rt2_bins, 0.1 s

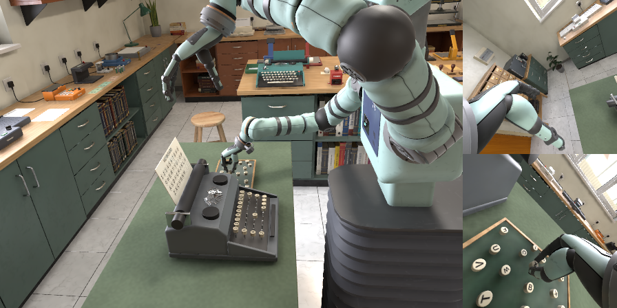R 507 -324 42, 0 0 -100, 99 -12 0, 3, tips 13 29 104, 13 52 106, 5 37 56. L 469 239 544, 0 0 -100, -87 -50 0, 81, tips 13 10 103, 18 -89 104, 3 -90 105. Base. Camera 306 888 746, 14 -88 -46, -99 -12 -7

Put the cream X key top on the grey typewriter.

0 116 140 135 128 128 128 255 128 128 128 128 128 128 128 128 128 128 128 128 128 128 128 0 128 128 128 128 128 128 128 128 128 128 128 128
